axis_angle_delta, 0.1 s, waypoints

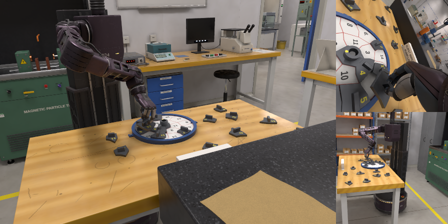R 404 -34 83, -5 -23 -97, 96 25 -11, 6, tips 13 29 104, 20 48 105, 6 47 106, -8 35 47, -18 35 43. Base. Camera 1172 -615 497, -69 63 -36, 69 73 -3

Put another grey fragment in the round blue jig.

position: -0.5 1.2 -0.9; rotation: 0.04 0.07 -1.00 3.3; gripper: 0.0; thumb: 0.1 1.1 -0.4; index: -0.1 -0.6 -0.2; middle: -0.1 -0.6 -0.2; ring: 0.0 0.0 0.0; little: 0.0 0.0 0.0
base: 0.0 0.0 0.0
